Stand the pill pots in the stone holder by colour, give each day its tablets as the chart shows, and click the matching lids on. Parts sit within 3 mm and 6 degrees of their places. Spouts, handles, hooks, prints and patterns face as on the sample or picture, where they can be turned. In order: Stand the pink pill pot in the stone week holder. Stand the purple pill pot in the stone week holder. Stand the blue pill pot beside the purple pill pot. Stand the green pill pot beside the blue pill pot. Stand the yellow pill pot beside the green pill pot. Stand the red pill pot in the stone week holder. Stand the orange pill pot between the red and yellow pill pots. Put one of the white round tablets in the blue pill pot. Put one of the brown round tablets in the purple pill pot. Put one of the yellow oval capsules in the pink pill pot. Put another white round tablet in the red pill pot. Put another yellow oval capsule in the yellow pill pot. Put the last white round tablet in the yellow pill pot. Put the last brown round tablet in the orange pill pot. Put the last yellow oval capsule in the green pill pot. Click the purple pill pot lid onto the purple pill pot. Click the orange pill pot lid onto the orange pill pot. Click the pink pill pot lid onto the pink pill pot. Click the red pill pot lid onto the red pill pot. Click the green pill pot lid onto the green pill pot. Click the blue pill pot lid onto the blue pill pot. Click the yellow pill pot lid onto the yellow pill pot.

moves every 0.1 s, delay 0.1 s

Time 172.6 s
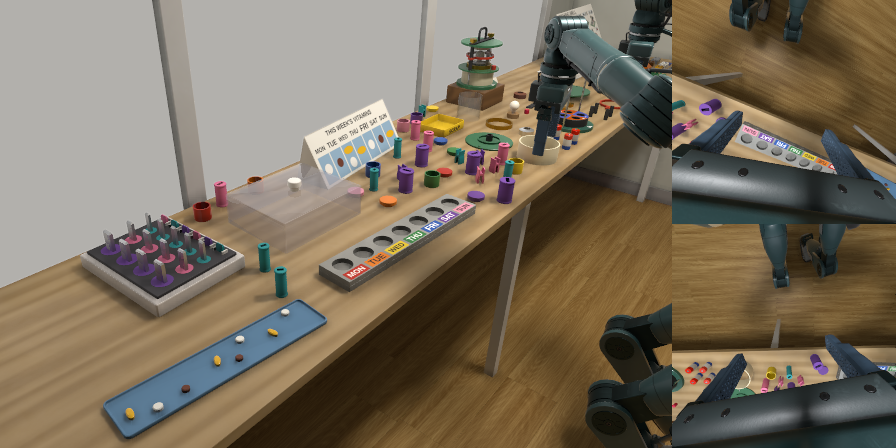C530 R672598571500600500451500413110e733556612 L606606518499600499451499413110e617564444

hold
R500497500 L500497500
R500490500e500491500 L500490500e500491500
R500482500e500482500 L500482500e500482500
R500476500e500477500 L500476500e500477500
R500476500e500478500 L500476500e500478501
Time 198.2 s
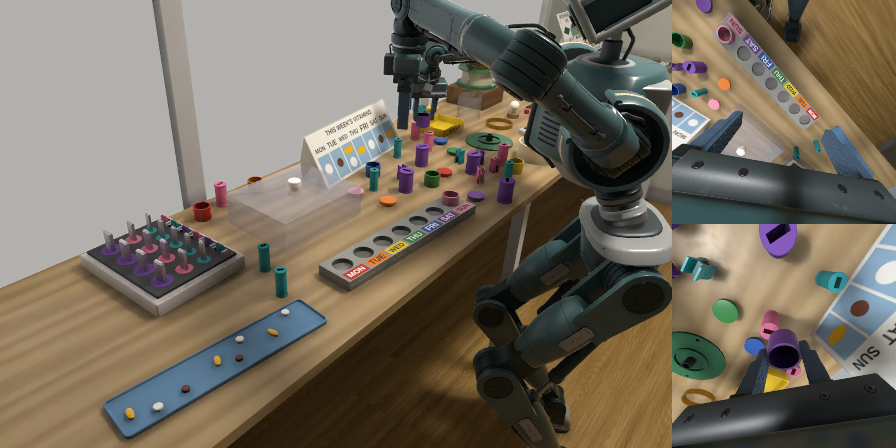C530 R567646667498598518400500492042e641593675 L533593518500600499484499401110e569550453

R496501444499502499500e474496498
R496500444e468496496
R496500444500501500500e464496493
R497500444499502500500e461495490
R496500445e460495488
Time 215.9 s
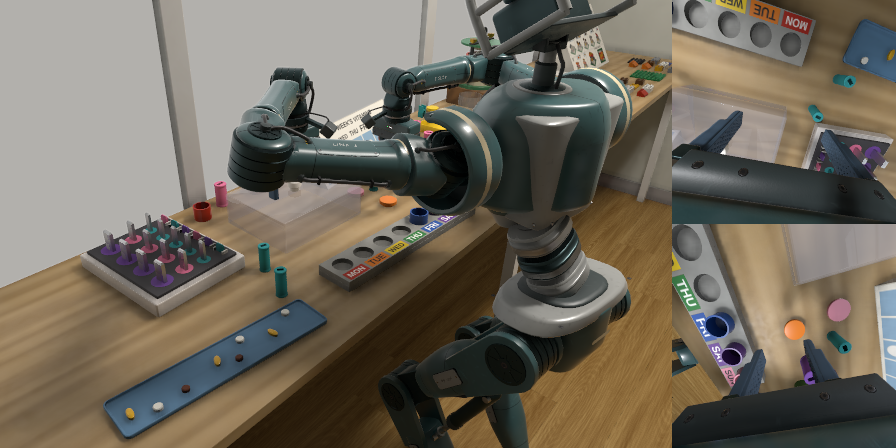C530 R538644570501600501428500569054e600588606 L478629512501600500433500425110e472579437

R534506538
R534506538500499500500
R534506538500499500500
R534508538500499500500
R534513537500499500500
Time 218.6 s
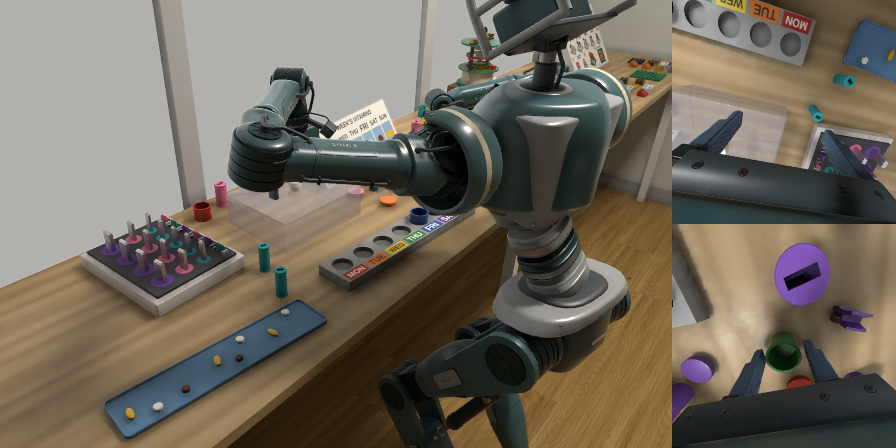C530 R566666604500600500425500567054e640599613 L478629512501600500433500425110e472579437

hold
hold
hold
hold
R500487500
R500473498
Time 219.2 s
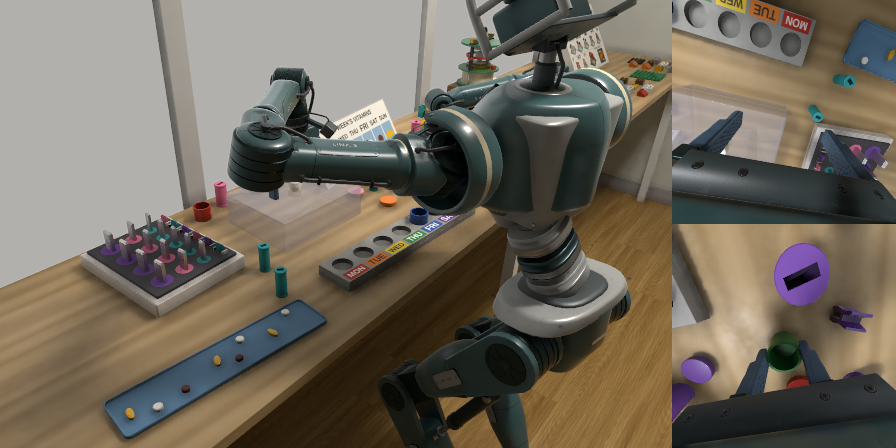C530 R566666604500600500425500567042e640599613 L478629512501600500433500425110e472579437

R496462491
R492460480500500500500
R486471466
R483487456
R481497451
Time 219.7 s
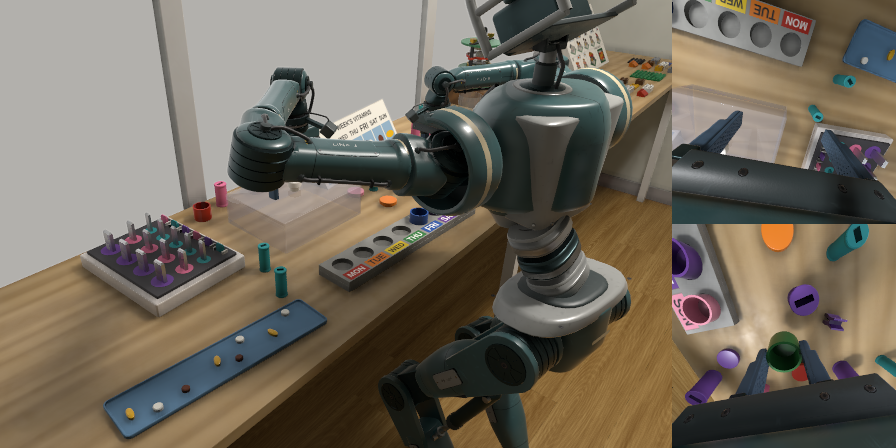C530 R563650595500600500425500567042e636593613 L478629512501600500433500425110e472579437

R480500449e462496498
R480500449
R480500450
R480500449
R480501449500500501500
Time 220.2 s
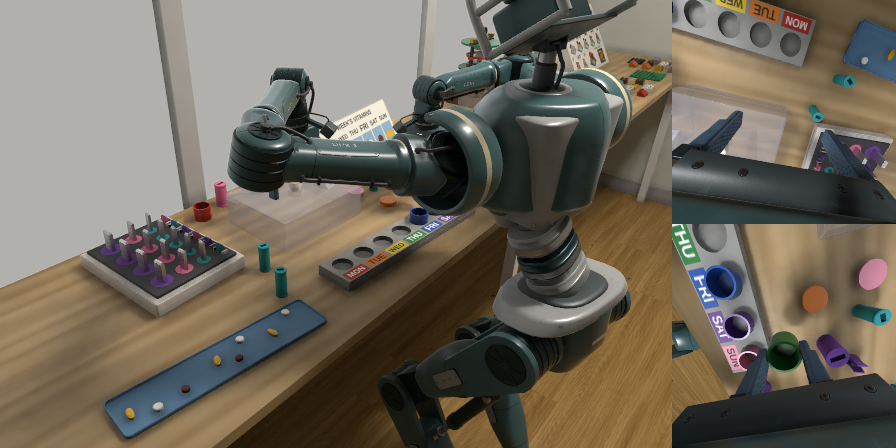C530 R553649568501600500425500567042e615592611 L478629512501600500433500425110e472579437

R480501449
R480501450
R480502450
R481504452
R486505464
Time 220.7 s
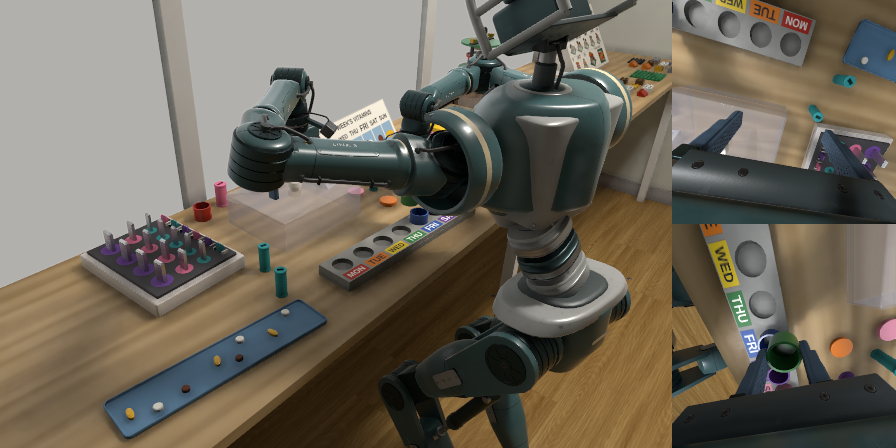C530 R543649541500600501425500567042e590592600 L478629512501600500433500425110e472579437

R492506478
R496505489
R498503495
hold
R500500500
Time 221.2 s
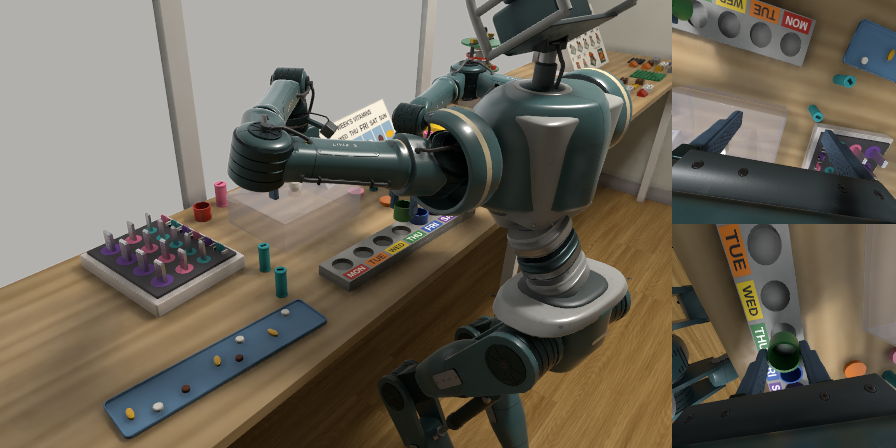C530 R539652529500600500425500567042e580594592 L478629512501600500433500425110e472579437

hold
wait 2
R500508500
R500516500500500499500
R499518499
R499516499
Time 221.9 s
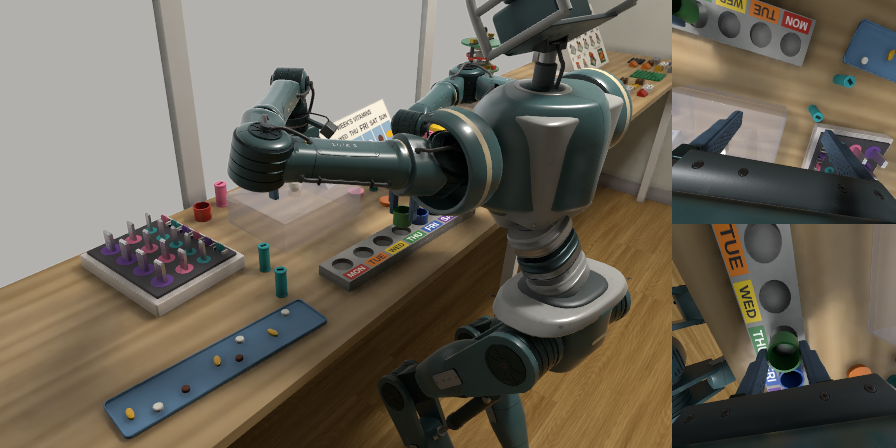C530 R539656529501600500425500567042e580595592 L478629512501600500433500425110e472579437

R500514500
R501511500
R500508500
R500507500
R500505500
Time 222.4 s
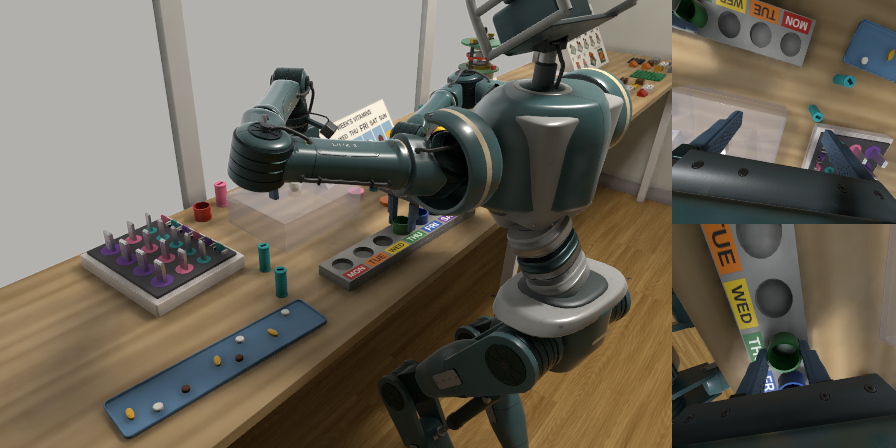C530 R539662529501600500425500567042e580599591 L478629512501600500433500425110e472579437

hold
hold
R500501500500500500512
R500500500
hold
hold
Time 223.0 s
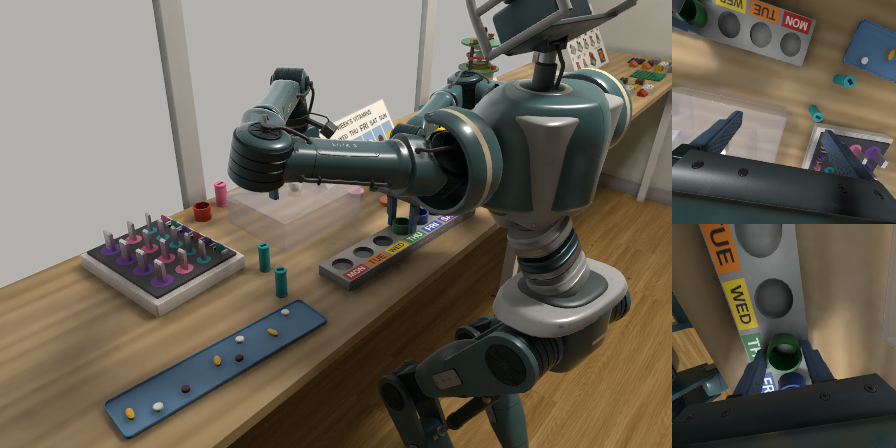C530 R539663529501600500425501567052e580600591 L478629512501600500433500425110e472579437

hold
hold
hold
R500486501 L494495493500496500500
R503474503 L486490484500491500500
R515472515500499500500 L477490473500487500500
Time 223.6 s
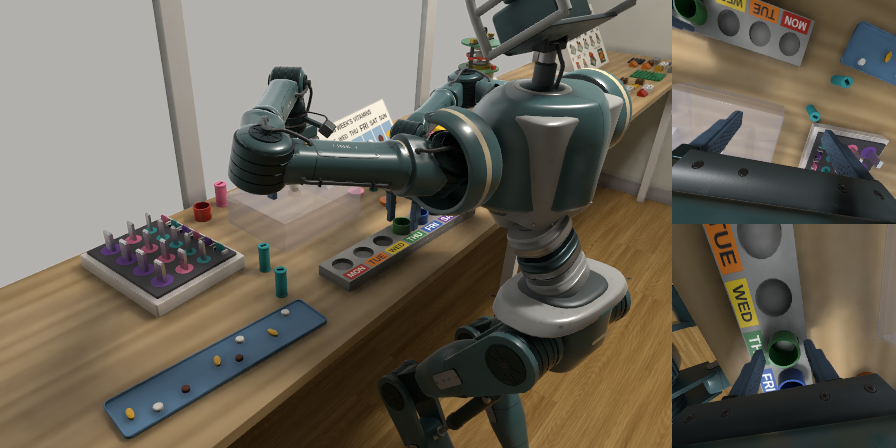C530 R539659530501600500425501567054e580598592 L476628510501600500437500423110e473580436

R529479529500498500500 L471494466500484500500
R536487537500498500500 L468498462500482500500
R538493539500498500500 L467500461500482501500
R538497540500498500500 L467502462499482501500
R539499540500498499500 L469504464499483501500
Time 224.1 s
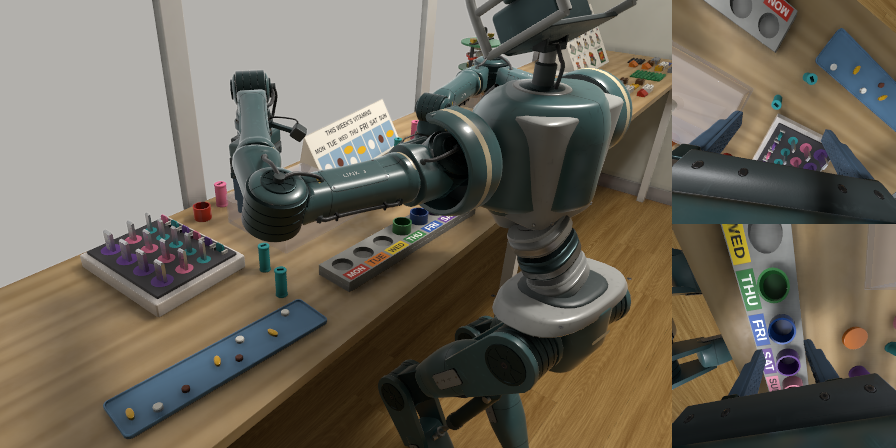C530 R555651546500600500423500564054e598593604 L460625491500600501463501407110e478591422

R540500540500498499500e561496517 L476508473499487501500
R540501540500498499500 L485511483499491500500
R539501540500498499500 L493507492
R539501540500498499500
R539500540501498500500 L500500500500500501500
